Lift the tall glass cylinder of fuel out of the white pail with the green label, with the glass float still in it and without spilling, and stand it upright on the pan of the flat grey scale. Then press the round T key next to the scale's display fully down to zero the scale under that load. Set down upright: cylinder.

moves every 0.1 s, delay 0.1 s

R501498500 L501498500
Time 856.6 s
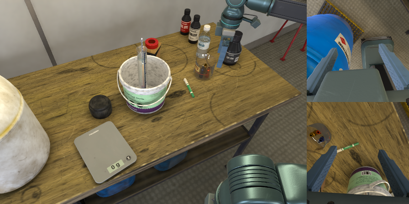C550 R568636424500600500478500402080e590573411 L538636279500600500522499598080e563573276

R497498497499503502500
R491498494497509506500
R483497491495515510500
R476495488492521513500
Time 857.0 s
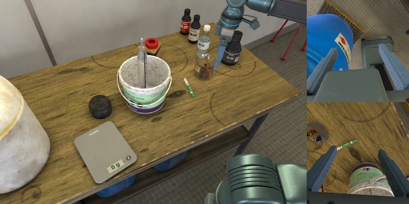C550 R565636422494600497469495405080e590573411 L538636280501600500522499598080e563573276

R471492486488526515500
R469488486486529516500
R468484487484530515500
R469481488481530515500
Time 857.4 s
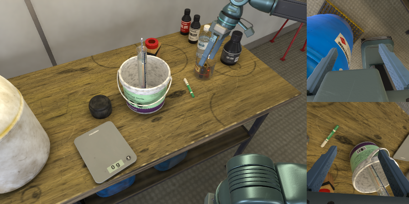C550 R552633416469594486438469428080e592573412 L538636280501600500522499598080e563573276

R470478490480530514500
R472475492478529513500
R474473494476528513500
R477471497475528512500
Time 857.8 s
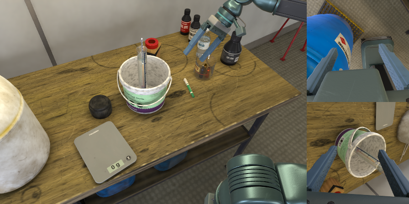C550 R538624412444580478424440475080e595573412 L538636280501600500522499598080e563573276

R479470499474527511500
R480469501473525511500
R482468503472524510500
R485468505471523510500
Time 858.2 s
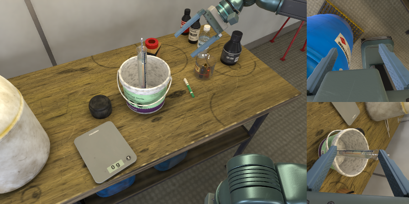C550 R528611412423560476436430532080e597573413 L538636280501600500522499598080e563573276

R488467507470522510500
R490467510469521509500
R492468512469520509500
R493469514469519509500
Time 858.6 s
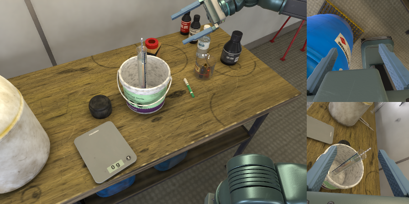C550 R523598416410539481462451579080e600573413 L538636280501600500522499598080e563573276

R496471514470517509500
R498475513473514508500
R500480511478511507500
R501485509484508505500
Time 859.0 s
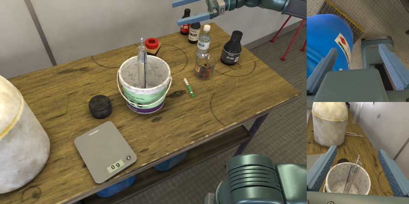C550 R520588422403522491488488599080e602573413 L538636280501600500522499598080e563573276

R501490505491504503500
R501495501496502502500
hold
R501498499
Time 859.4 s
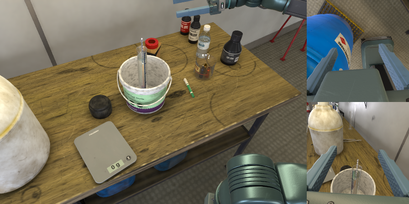C550 R520585424402517494494501600080e603573413 L538636280501600500522499598080e563573276

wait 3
R502498499
hold
R502498499
hold
hold
R501499499 L501499499
R501502499 L501502499
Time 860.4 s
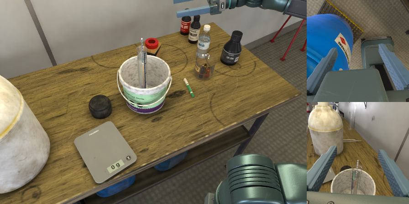C550 R521585424402517494494500600080e603573413 L538636280501600500522499598080e563573276

R501506499e500508501 L501507499e500508500
R501512500e500513501 L501512500e500513500
R501517500e500518501 L501517500e500518500
R501522500e500521501 L501522500e500521500
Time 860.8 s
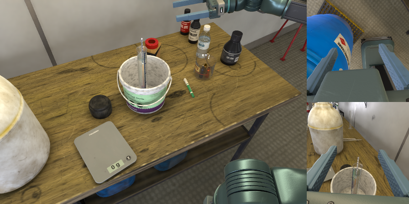C550 R520589424402517494494500600080e603577413 L538641279501600500522499598080e563577276

R502526499e499522500 L501526499e500522500
R502526499e499522500 L501527499e500522500
R501523499e499521501 L501526499e500521500
R501523499e499521501 L501527500e500521500
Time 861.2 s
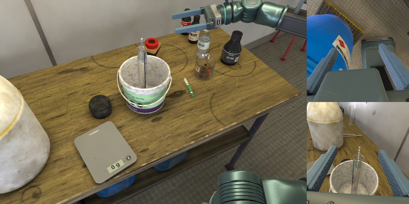C550 R521600423402519494494500600080e603587413 L538651279501600500522499598080e563587276

R501522500e499521501 L501526500e500521500
R501521500e499521501 L501526500e500521500
R501523500e499521501 L501527500e500521500
R501523499e499522500 L501527500e500522500
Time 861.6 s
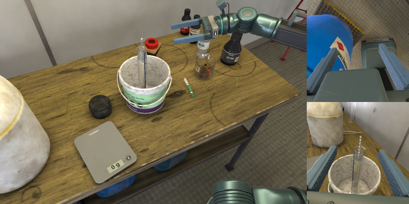C550 R520610424402519494494500600080e603597413 L538661279501600500522499598080e563597276

R501522499e500521500 L501526499e500521500
R502523499e500522501 L501527499e500522500
R502523500e500522501 L501527499e500522500
R501522500e499522501 L501527500e500522500
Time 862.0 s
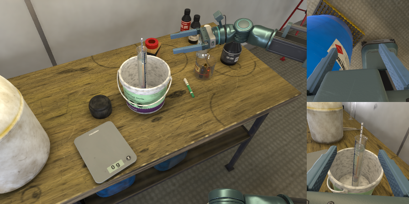C550 R521620423402519494494500600080e603607413 L538671279501600500522499598080e563607276

R501522500e499522501 L501527500e500522500
R501523499e499522500 L501527500e500522500
R501522499e499522500 L501526499e500522500
R501519499e500521501 L501523499e500521500
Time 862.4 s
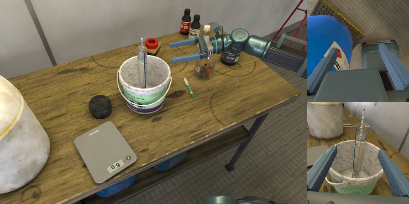C550 R521630423402519494494500600080e603617413 L538681279501600500522499598080e563617276

R501514500e500520501 L501518500e500520500
R501509500e500513501 L501511500e500513500
hold
hold
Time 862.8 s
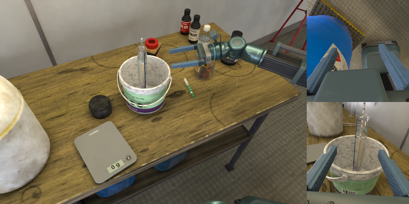C550 R520636424402517494494500600080e603625413 L538688279501600500522499598080e563625276

hold
hold
R490499500
R478498502
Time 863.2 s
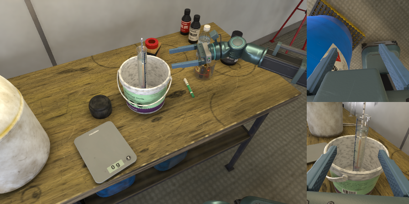C550 R520636424402517494494500600080e603625413 L538688279501600500522499598080e563625276

R467499503
R461499503 L501499500
R458498502
R459498500
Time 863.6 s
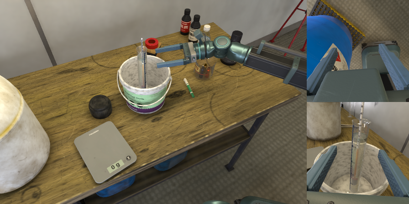C550 R504636424402517494494500600080e590625415 L538688279501600500522499598080e563625276

R465498500
R471498499
R480498499
R487498498
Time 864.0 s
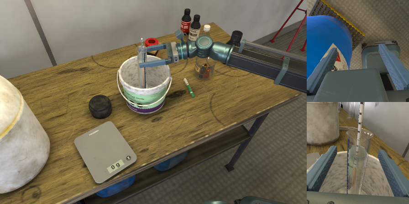C550 R489636424402517494494500600080e574625416 L538688279501600500522499598080e563625276

R494498499
hold
hold
hold
hold
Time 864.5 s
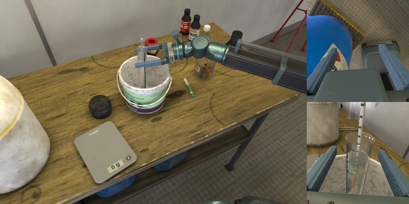C550 R486636424402517494494500600080e570625416 L538688279501600500522499598080e563625276

R501498499
R501498499500500500460
R501498499500500500460
R501498500500500500460
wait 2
R501498499500500500460
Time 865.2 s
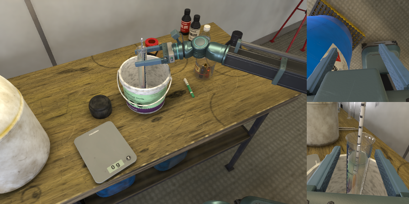C550 R486636424402517494494500600059e570625416 L538688279501600500522499598080e563625276

R501498499500500500460
R501498499500500500460
hold
hold
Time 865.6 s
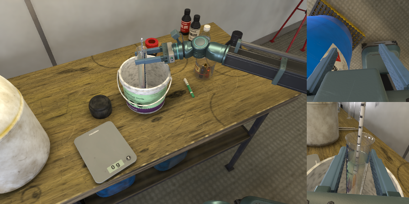C550 R486636424402517494494500600041e570625416 L538688279501600500522499598080e563625276

hold
hold
R501497500 L501497499
R501493500e500495501 L501494499e500495500
R502487500e500490501 L501488500e500490500
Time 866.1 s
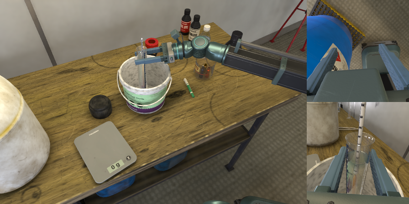C550 R486636424402518494494500600041e570625416 L538687279501600500522499598080e563625276

R502481499e500484501 L501482500e499484500
R502475499e500480501 L501477500e499480500
R502471499e500478501 L501473499e500478500
R502469500e500478501 L501470499e500478500
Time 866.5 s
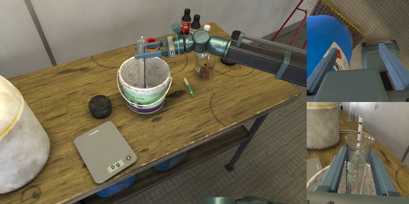C550 R486628424402517494494501600041e570618416 L538680280501600500522499598080e563618276

R501470500e499478501 L501470499e500478500
R501472500e499479501 L501470500e500479500
R501473499e499479501 L501471500e500479500
R502473499e499479501 L502469499e500479500
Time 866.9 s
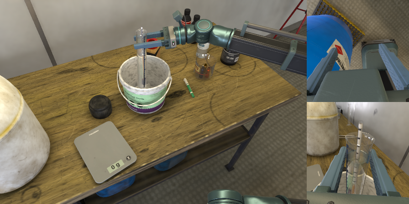C550 R486617424401515494494501600041e570608416 L538670279501600500522499598080e563608276

R502473499e499478501 L502469499e500478500
R501473499e499479501 L501470499e499479500
R501472499e499479501 L501469500e499479500
R501473499e499479501 L501470500e499479500
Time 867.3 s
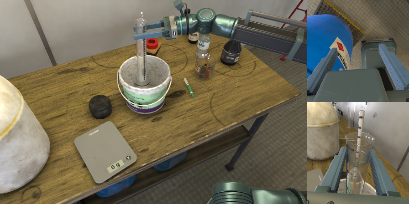C550 R486607424401515494494501600041e570598416 L538660279501600500522499598080e563598276

R502473500501500498500e499479501 L501470500e499479500
R502474500e499479501 L501470499e499479500
R502473499e499479501 L501470499e499479500
R501473499e499479501 L501470499e499479500
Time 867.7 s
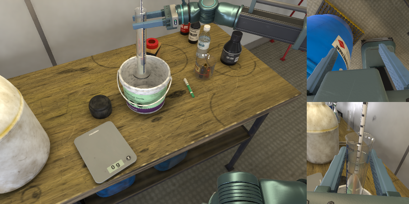C550 R486597424401516494494500600041e570588416 L538650279501600500522499598080e563588276

R501473499e499478501 L501470500e499478500
R501476499e499479501 L502473500e500479500
R502481499e499480501 L502478499e500480500
R502487499e499487501 L501486499e499487500
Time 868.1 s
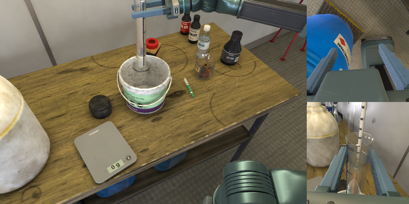C550 R486588424402516494494500600041e570578416 L538640280501600500522499598080e563578276

L501494499
hold
hold
hold
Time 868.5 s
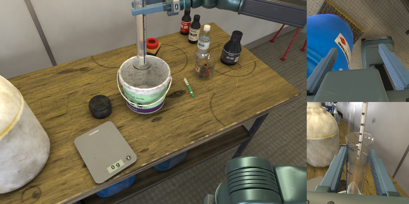C550 R486586424402517494494500600041e570575415 L538638279501600500522499598080e563575276

hold
R498497493500499500500
R493497486500498500500
R488497477500497500500
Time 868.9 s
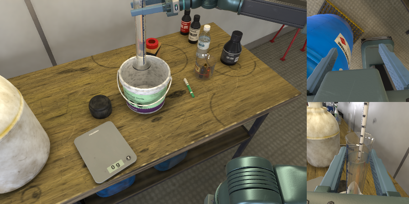C550 R485586422402517493493500600041e570575415 L538638279501600500522499598080e563575276

R485497470500496500500
R481497463500496500500
R478497458500495500500
R478497457500495500500
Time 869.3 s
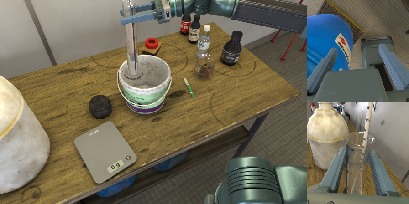C550 R477586408402517487487500599041e563575407 L538638279501600500522500598080e563575276

R478498457500495500500
R478498457500495500500
R477497458500495500500
R478497458500494500500 L501498500
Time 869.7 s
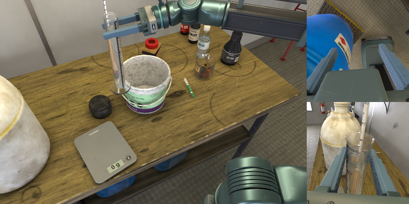C550 R467586389404517480480500598041e553575395 L538638279501600500522499598080e564575276

R478497457500494500500
R478497458500495500500
R478497458500495500500
R481498463500495500500
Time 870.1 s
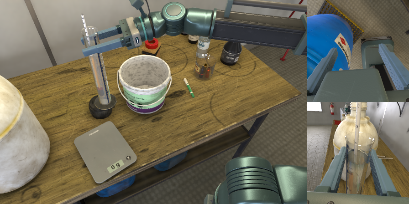C550 R456586370405517472472500596041e542575383 L538638279501600500522499598080e563575276

R485498470500496500500
R490497478
R494497485500498500500
R498497493
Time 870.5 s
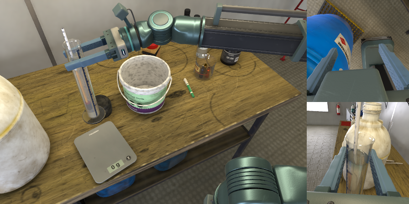C550 R450586357407517467467500594041e534575374 L538638279501600500522499598080e563575276

hold
R502497500
hold
hold
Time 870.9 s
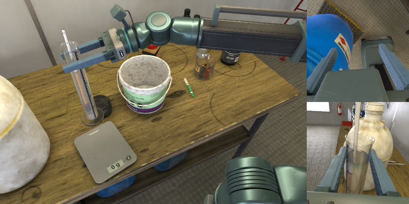C550 R449586356407517466466500594041e532575373 L538638279501600500522499598080e563575276

hold
hold
R502496501
hold
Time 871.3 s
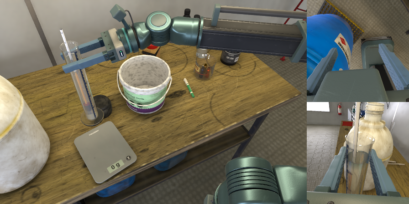C550 R449586356407517466466500594041e532575373 L538638279501600500522499598080e563575276

hold
R502497500
hold
R502498500 L502499500
